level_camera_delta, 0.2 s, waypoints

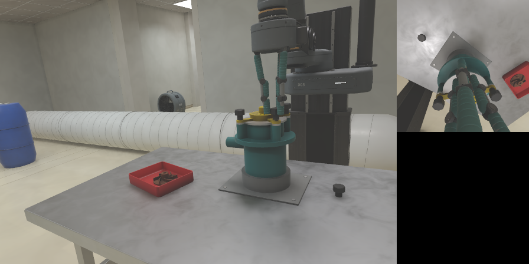R 181 111 639, 1 100 0, -67 1 -74, 25. Camera 1104, -2 23 97, 100 9 0

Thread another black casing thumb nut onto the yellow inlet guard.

R500502500501557500491
